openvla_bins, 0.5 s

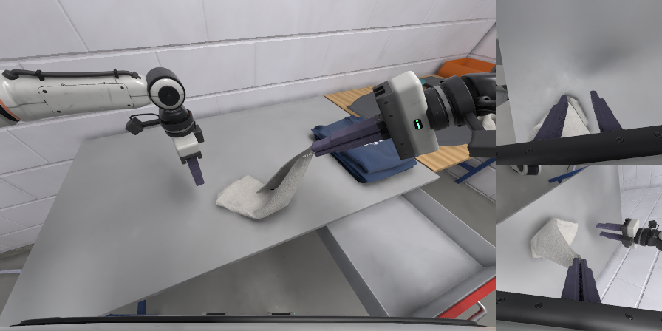R 155 -38 362, -68 26 68, -63 -68 -38, 3. L -157 28 506, 0 67 74, -47 -66 59, 47. Base. Head 0 48. Camera 1326, 0 -67 -74

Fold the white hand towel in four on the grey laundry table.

128 126 127 125 148 132 3 161 123 147 126 171 178 93 128 128 128 128 128
